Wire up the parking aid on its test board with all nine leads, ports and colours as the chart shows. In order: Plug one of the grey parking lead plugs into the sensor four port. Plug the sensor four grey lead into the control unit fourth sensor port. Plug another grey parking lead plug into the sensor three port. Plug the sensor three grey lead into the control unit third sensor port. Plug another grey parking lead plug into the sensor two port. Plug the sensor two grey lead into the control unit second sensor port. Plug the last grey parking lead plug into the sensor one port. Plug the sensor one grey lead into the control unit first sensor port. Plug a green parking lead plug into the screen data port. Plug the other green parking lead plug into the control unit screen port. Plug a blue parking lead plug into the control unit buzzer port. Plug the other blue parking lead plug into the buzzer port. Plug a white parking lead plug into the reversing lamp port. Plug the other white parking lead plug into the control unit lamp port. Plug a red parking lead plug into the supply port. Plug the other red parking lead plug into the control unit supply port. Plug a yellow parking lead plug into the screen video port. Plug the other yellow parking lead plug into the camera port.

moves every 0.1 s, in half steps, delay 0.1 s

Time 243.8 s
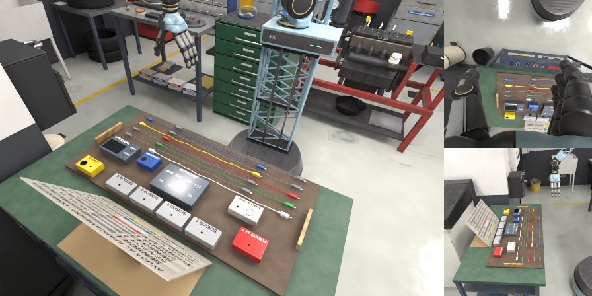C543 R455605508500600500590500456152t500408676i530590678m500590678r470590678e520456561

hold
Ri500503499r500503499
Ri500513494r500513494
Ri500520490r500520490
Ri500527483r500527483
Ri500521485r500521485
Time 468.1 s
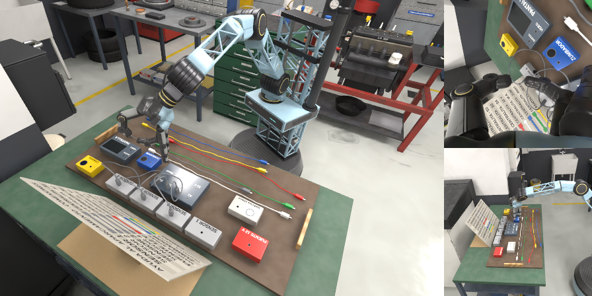C543 R431630401433574488572568514023t500476658i530624657m500522660r470625657e530574511

R407510542556470514500
R403516544557472512500
R400522547557472510500
R399536545555474508500
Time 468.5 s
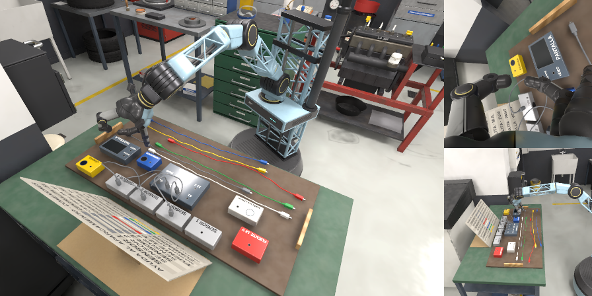C543 R411633411428570502559559555023t500476658i530624657m500522660r470625657e521584507

R401546545550476507500
R414556540536484504500
R436556531522490504500
R467550514509494504500
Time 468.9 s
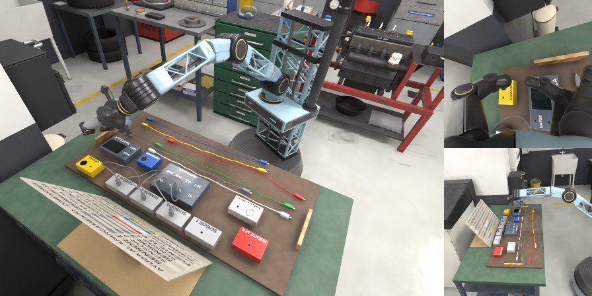C543 R393641419426566512548540578023t500476658i530624657m500522660r470625657e514593504

R489540504504498503500
R500526502
R502520502
R508510512
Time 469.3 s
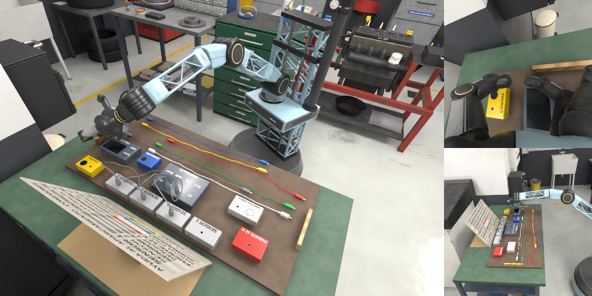C543 R389650421424564513545537581023t500476658i530624657m500522660r470625657e512596503

R515502521
R517498527
R517500529e507462532
R519500530e507464530
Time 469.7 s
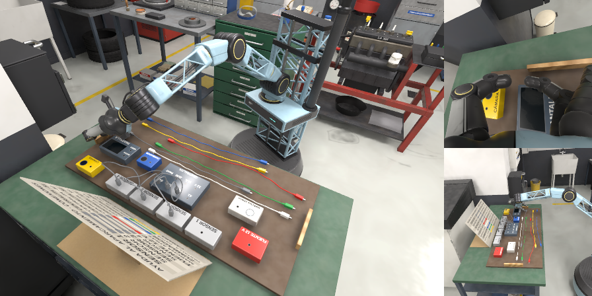C543 R392651425424564513545537581023t500476658i530624657m500522660r470624657e514589508

R517498529r500502498
R517500527r500500499
R516496527
R509482518r500502498
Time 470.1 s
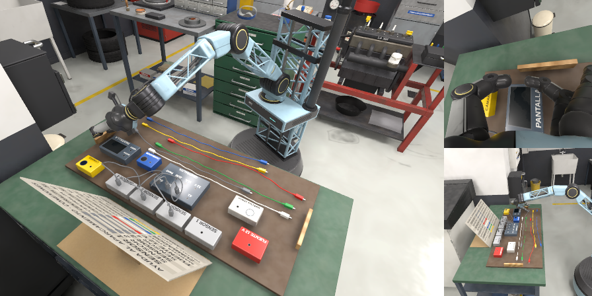C543 R395651431424564513545537581023t500476658i530624657m500522660r470622659e517582513

R505466505r500504497
R514458513507504493500r500503497
R531458532517508487500r500503497
R549470553530510479500
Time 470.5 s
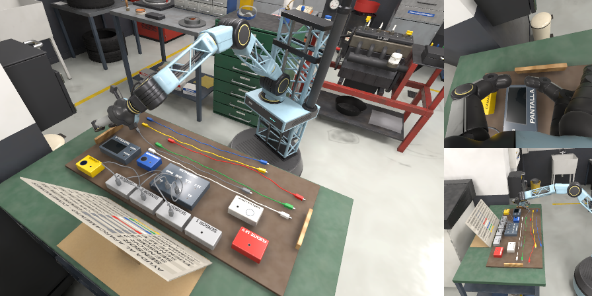C543 R398644434426566516547533581023t500476658i530624657m500522660r470623658e518580514

R561488566539514474500
R569514569544516471500
R565536566541516473500
R551556554530514479500
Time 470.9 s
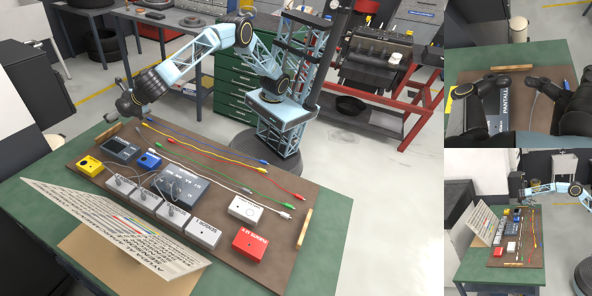C543 R411644448440570539557503582023t500476658i530624657m500522660r470625657e520580513

R536566539521510487500
R520560524511506494500
R512548512
R507526505
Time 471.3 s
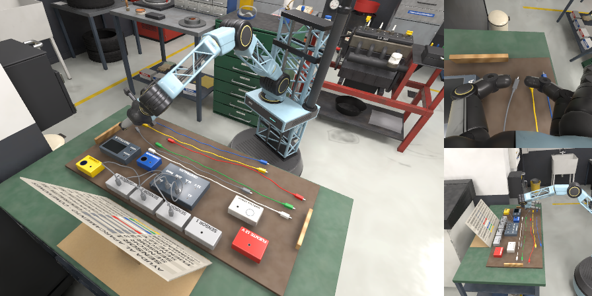C543 R418656455448568551561488578023t500476658i530624657m500522660r470625657e519581511

R504510501500500498500
R500502500
hold
hold
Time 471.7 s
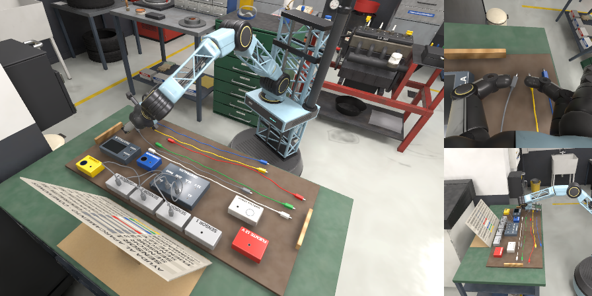C543 R418658456448569551561488578023t500476658i530624657m500522660r470625657e519582511

hold
hold
hold
R501516496500490500500
R501532492500482500500
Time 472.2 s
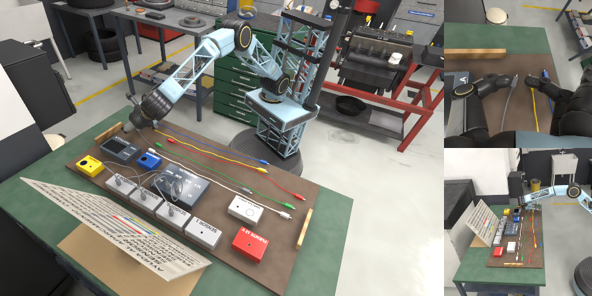C543 R418659455447569550559488579023t500476658i530624657m500522660r470625657e519581512

R503540494500486500500
R501536496
R500524498
hold
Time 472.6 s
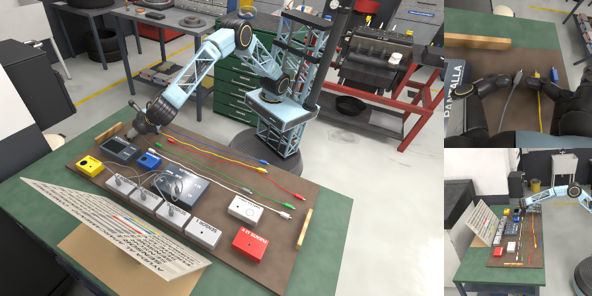C543 R418666454444569547555488583023t500476658i530624657m500522660r470625657e519581512

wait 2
Rt500501500m500499500
Rt500505500m500495500
hold
Rm500495500
